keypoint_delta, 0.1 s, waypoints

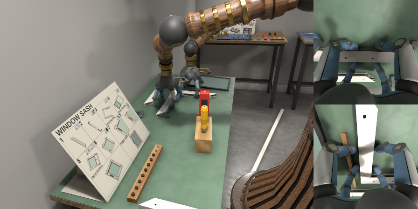R 176 636 1365, 0 100 0, -91 0 -43, 83, tips 0 -50 177, 52 0 177, 0 53 178, -47 0 177. L 27 636 1236, 0 100 0, 45 0 -90, 80, tips 0 51 177, 45 0 177, 0 -49 177, -50 1 177. Base. Camera 653, -3 46 89, 100 6 0

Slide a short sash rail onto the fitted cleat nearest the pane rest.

R500500501471500486529500513t500513496i479500494m500479494r518500494 L501501500486499529513499471t500486497i485500495m500520495r520499495 B500500500
